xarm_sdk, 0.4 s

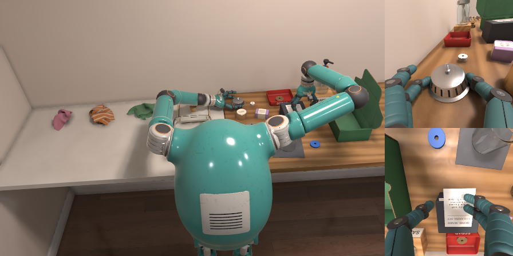R 416 -439 117, 0 -1 -100, -7 100 -1, 56, tips 0 -37 146, 12 36 146, -12 36 146. L 645 -130 19, 24 -92 -31, -97 -21 -14, 78, tips 0 41 146, 12 -69 147, -12 -40 147. Base. Camera -953 38 1216, 76 5 -65, 0 -100 -8
right.set_servo_cartesian([416.0, -438.7, 116.5, -179.6, -0.2, -176.3])
right.set_gripper_position(379)
right.move_thumb(0.0, -37.2, 145.5)
right.move_index(11.5, 36.1, 146.5)
right.move_middle(-11.5, 36.1, 146.2)
left.set_servo_cartesian([645.4, -130.4, 18.7, -156.4, -70.0, -100.2])
left.set_gripper_position(528)
left.move_thumb(0.0, 40.8, 146.1)
left.move_index(11.5, -69.1, 146.8)
left.move_middle(-11.5, -40.3, 146.6)
base.move(0.0, 0.0, 0.0)

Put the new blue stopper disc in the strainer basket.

right.set_servo_cartesian([315.7, -463.3, 109.1, -180.3, -0.6, -176.3])
right.move_thumb(0.0, -37.5, 145.5)
right.move_index(11.5, 36.8, 146.5)
right.move_middle(-11.5, 36.0, 146.3)
left.set_servo_cartesian([643.2, -131.0, 11.6, -156.1, -69.5, -100.5])
left.set_gripper_position(427)
left.move_thumb(0.0, 31.1, 145.1)
left.move_index(11.5, -69.0, 146.9)
left.move_middle(-11.5, -19.5, 143.6)
base.move(0.1, 0.0, 0.0)
